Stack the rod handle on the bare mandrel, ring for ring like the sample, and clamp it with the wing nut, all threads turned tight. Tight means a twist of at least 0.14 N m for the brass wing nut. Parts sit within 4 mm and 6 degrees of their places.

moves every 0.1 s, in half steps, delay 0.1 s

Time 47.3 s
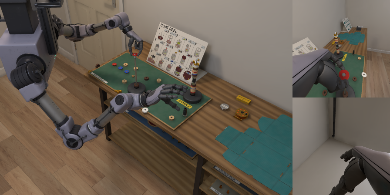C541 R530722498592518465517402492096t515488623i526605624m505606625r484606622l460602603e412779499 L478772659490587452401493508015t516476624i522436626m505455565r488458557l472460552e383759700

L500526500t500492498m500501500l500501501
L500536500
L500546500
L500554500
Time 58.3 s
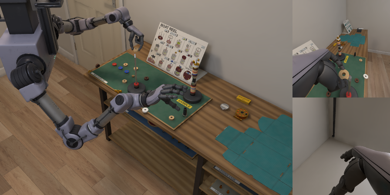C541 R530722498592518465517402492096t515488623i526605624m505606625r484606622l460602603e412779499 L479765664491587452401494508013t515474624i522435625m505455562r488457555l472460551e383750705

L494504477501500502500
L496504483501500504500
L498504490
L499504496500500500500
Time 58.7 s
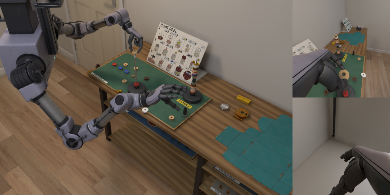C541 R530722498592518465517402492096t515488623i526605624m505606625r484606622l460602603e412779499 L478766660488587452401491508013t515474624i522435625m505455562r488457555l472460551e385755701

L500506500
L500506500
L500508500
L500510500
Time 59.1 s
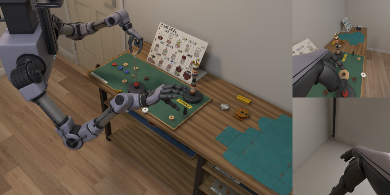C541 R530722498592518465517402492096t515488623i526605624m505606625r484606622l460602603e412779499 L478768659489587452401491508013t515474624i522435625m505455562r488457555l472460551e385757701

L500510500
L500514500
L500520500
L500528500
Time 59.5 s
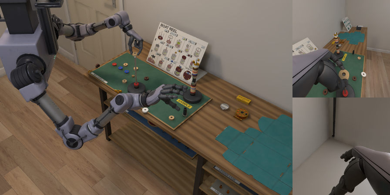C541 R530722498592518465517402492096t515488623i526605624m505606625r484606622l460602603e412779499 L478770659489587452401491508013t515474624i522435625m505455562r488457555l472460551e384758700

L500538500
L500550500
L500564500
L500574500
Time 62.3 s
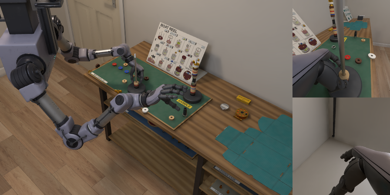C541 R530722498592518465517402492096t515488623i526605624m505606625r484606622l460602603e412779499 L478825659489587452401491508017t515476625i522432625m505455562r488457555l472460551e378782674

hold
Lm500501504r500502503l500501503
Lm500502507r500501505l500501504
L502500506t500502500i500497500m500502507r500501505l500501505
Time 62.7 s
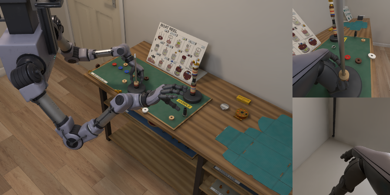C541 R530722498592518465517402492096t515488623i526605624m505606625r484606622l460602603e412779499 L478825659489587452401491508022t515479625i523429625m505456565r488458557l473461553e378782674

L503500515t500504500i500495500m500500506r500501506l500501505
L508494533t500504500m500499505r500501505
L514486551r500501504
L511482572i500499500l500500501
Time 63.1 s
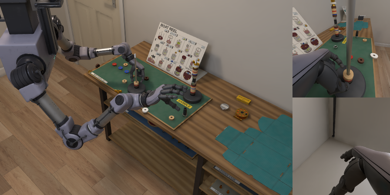C541 R530722498592518465517402492096t515488623i526605624m505606625r484606622l460602603e412779499 L479824664489587452401491508027t515483625i523424625m505457573r489459564l473462558e379780677

L502486591500496500500m500500501
L488492601497492500500
L474500603497490500500r500500501
L464506603497490500500
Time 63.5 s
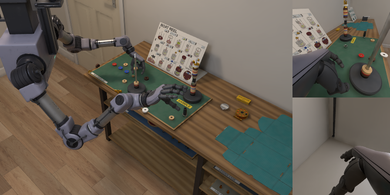C541 R530722498592518465517402492096t515488623i526605624m505606625r484606622l460602603e412779499 L478822683490587451400492505028t515484625i523424625m505457574r489460565l473462559e381772688

L461510598497488500500
L457514596498484501500
L450516596500482500500
L449516591499482498500
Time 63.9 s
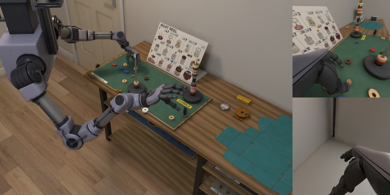C541 R530722498592518465517402492096t515488623i526605624m505606625r484606622l460602603e412779499 L470824705496586449401492495028t515484625i523424625m505457574r489460566l473462559e376761699

L446516591500482500500
L447516588502480499500
L448516580503480498500
L453516572503482498500
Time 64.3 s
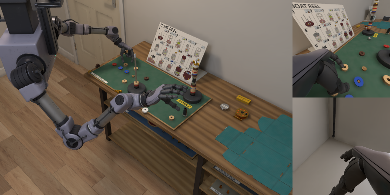C541 R530722498592518465517402492096t515488623i526605624m505606625r484606622l460602603e412779499 L461827722503586449402493482028t515484625i523424625m505457574r489460566l473462559e371753705

L462512558503486498500
L473506541502488499500
L481504525503492500500
L490504514
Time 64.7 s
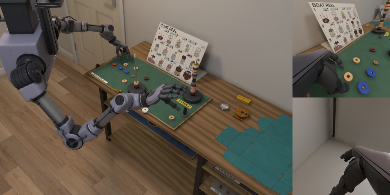C541 R530722498592518465517402492096t515488623i526605624m505606625r484606622l460602603e412779499 L452829735510587451405495470028t515484625i523424625m505457574r489460566l473462559e368749708

hold
hold
hold
hold
L504502495
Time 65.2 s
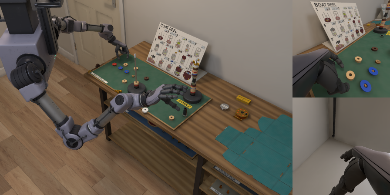C541 R530722498592518465517402492096t515488623i526605624m505606625r484606622l460602603e412779499 L451830736510587452405495470028t515484625i523424625m505457574r489460566l473462559e368749708

L509504489
L515510480
L519518475500498500500
L518526477
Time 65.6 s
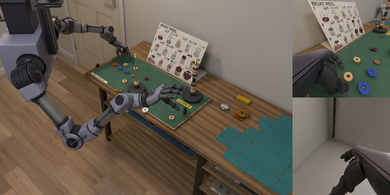C541 R530722498592518465517402492096t515488623i526605624m505606625r484606622l460602603e412779499 L453831733510587452405494470028t515484625i523424625m505457574r489460566l473462559e368750707

L514530485
L507530493
L503524498t500498500i500501500
L500518500t500497500i500502500
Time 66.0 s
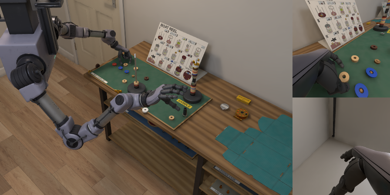C541 R530722498592518465517402492096t515488623i526605624m505606625r484606622l460602603e412779500 L456837731511587452405495469028t515484625i523424625m505457574r489460566l473462559e371756703

L498510501500500500500t501493499i500507499m500500499r500500498l500500499
L500504500t500499500i500502500m500499500r500501500l500500501
Lt500495500i500504500m500500499r500500499l500501500
Lt500502500i500498500m500500501r500500501l500500501
Lt500499500i500500501
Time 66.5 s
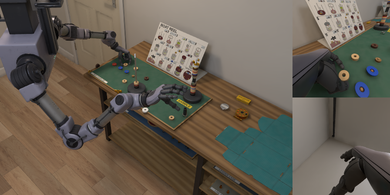C541 R530722498592518465517402492096t515488623i526605624m505606625r484606622l460602603e412779499 L456839730511587452405495469020t515478624i523429625m505456574r489460565l473463559e373758702

Lt500497500i500503500
hold
Lt500496500i500506500
Lt500496500
Lt500496500i500505500
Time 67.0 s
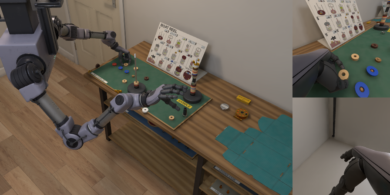C541 R530722498592518465517402492096t515488623i526605624m505606625r484606622l460602603e412779499 L456839730511587452405495469016t515475624i522432625m505456575r489460566l473462560e373758702

Lt500497499i500503499m500500499l500500499
Lt501492498i500508497m500500497r500500498l500500498
Lt501487497i499513496r500500497l500500497
Lt502486497i499513496m500500497r500500497
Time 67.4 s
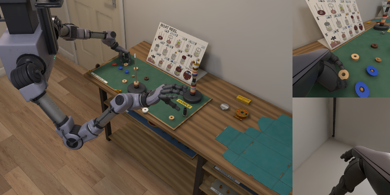C541 R530722498592518465517402492096t515488623i526605624m505606625r484606622l460602603e412779499 L456839730511587452405495469014t515474624i522434625m505456573r489460566l473462559e373758702

Li499513496m500500497r500500497l500500498
Lt502486496i499513496m500500497r500500497l500500498
Lm500500497r500500497l500500498
Lm500500497r500500497l500500498
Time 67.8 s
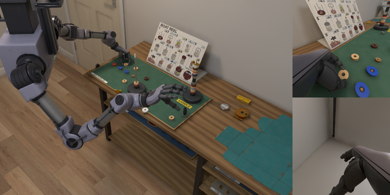C541 R530722498592518465517402492096t515488623i526605624m505606625r484606622l460602603e412779499 L456839730511587452405495469013t514473624i522435625m505456569r489460562l473462556e373758702

hold
Li499514496m500500497r500499497l500499498
L500496500
L500488500
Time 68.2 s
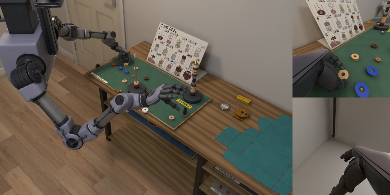C541 R530722498592518465517402492096t515488623i526605624m505606625r484606622l460602603e412779499 L456839730511587452405495469012t514473624i522434625m505456565r488459558l473462553e373758702

L501472502t504487497m500499498r500499499l500499498
L502450499
L506432491498504501500
L518422473496510505500
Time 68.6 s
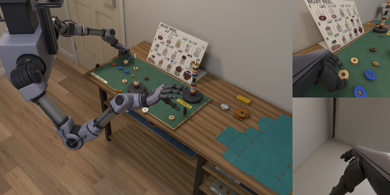C541 R530722498592518465517402492096t515488623i526605624m505606625r484606622l460602603e412779499 L456831730511587452405495469013t515473624i522435625m505455563r488458556l472460551e369753705

L528416456495514506500
L534414444496518505500
L536418440497518507500
L535424439497516507500
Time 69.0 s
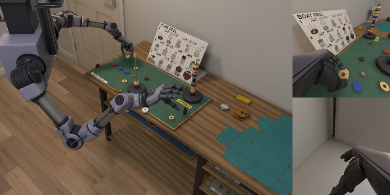C541 R530722498592518465516402492096t515488623i526605624m505606625r484606622l460602603e412779499 L462814720501586450403490480013t515473624i522435625m505455563r488458556l472460551e367741711

L536424433496516505500
L535426434497516502500
L534424430498516501500
L533426428500514500500
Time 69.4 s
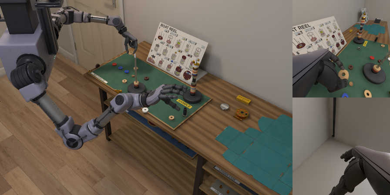C541 R530722498592518465516402492096t515488623i526605624m505606625r484606622l460602603e412779500 L469797706493586449401487492013t515473624i522435625m505455563r488458556l472460551e370735713

L530426428499514498500
L529428426499512498500
L527428427500510497500
L525428424501510494500
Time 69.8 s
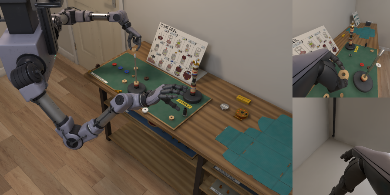C541 R530722498592518465516402492096t515488623i526605624m505606625r484606622l460602603e412779500 L475782691488586450401487501013t515473624i522435625m505455563r488458556l472460551e374736713

L522432424500510493500
L519440426500508493500
L514452432500504493500
L506468442498502494500
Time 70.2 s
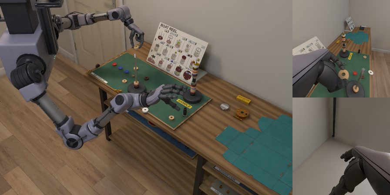C541 R530722498592518465516402492096t515488623i526605624m505606625r484606622l460602603e412779500 L480768675490587452401492507013t515473624i522435625m505455563r488458556l472460551e380743709

L502482454499502496500
L498496470
L497502482
L497504492
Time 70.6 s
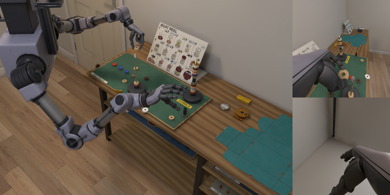C541 R530722498592518465516402492096t515488623i526605624m505606625r484606622l460602603e412779500 L480764666492587452400495508013t515473624i522435625m505455563r488458556l472460551e383749706

hold
hold
L498502494
L495504486500500503500
L493504480
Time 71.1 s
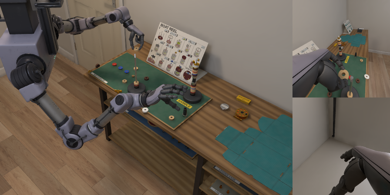C541 R530722498592518465517402492096t515488623i526605624m505606625r484606622l460602603e412779499 L480765665492587452400495508013t515473624i522435625m505455563r488458556l472460551e383750705

L493504476
L494504477501500502500
L495506482
L496504488
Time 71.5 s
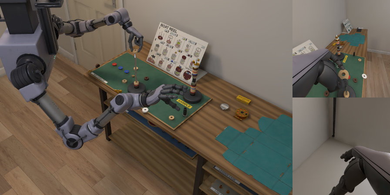C541 R530722498592518465517402492096t515488623i526605624m505606625r484606622l460602603e412779499 L478766661490587452401493508013t515473624i522435625m505455563r488458556l472460551e384754703

L498506497
L498506501
L500508500
L500508500
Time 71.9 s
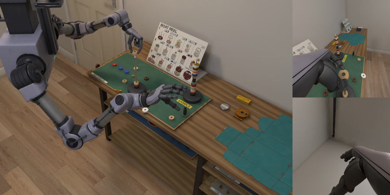C541 R530722498592518465517402492096t515488623i526605624m505606625r484606622l460602603e412779499 L478767659490587452401493508013t515473624i522435625m505455563r488458556l472460551e384755702

L500510500
L501510502
L500512500
L500518500
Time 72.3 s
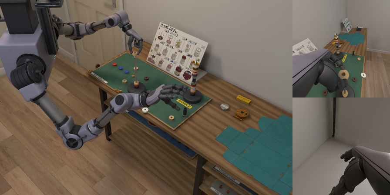C541 R530722498592518465517402492096t515488623i526605624m505606625r484606622l460602603e412779499 L478769659490587452401493508013t515473624i522435625m505455563r488458556l472460551e383757701

L500526500
L500536500
L500544500
L500556500
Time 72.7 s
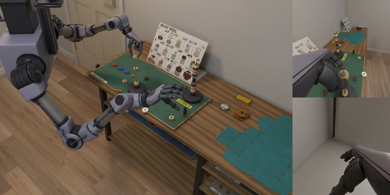C541 R530722498592518465517402492096t515488623i526605624m505606625r484606622l460602603e412779499 L478775659490587452401493508013t515473624i522435625m505455563r488458556l472460551e382760699

L500568500
L500580500
L500588500
L500590500
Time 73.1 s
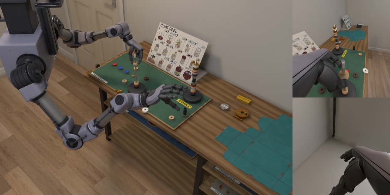C541 R530722498592518465517402492096t515488623i526605624m505606625r484606622l460602603e412779499 L478789659490587452401493508013t515473624i522435625m505455563r488458556l472460551e379768692

L500588500t502486496i499513496r500499499l500499500
L500584500
L500574500
L500564500
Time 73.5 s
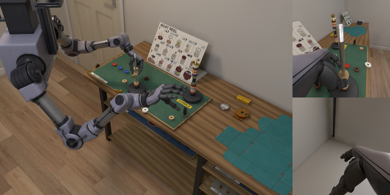C541 R530722498592518465517402492096t515488623i526605624m505606625r484606622l460602603e412779499 L478808659490587452401493508013t515473624i522435625m505455563r488457555l472460551e377776683

L500550500
L500536500
L500526500
L500518500
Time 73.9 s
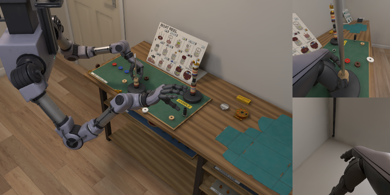C541 R530722498592518465517402492096t515488623i526605624m505606625r484606622l460602603e412779499 L478819659490587452401493508013t515473624i522435625m505455563r488457555l472460551e377780678

L500510500
L500506500
L500504500
hold
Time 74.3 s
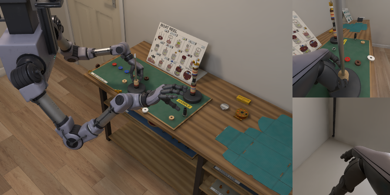C541 R530722498592518465517402492096t515488623i526605624m505606625r484606622l460602603e412779499 L478822659490587452401493508013t515473624i522435625m505455563r488457555l472460551e377781676

hold
Lt501493498i499507498
Lt499500500i500501500
Lt500501500i500499500
hold
Lt501500500i500499500
Lt500501500i500499500
